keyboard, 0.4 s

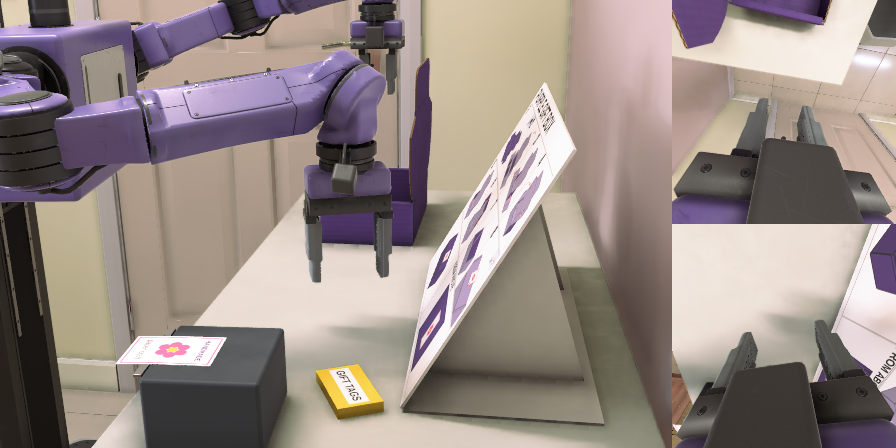R 6 341 921, 0 100 1, 99 0 14, 70. L 74 215 1548, 0 100 0, -98 0 20, 37. Base. Camera 1198, -1 30 95, 100 3 0

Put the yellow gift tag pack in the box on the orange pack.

R> a4 f12 s91 q4
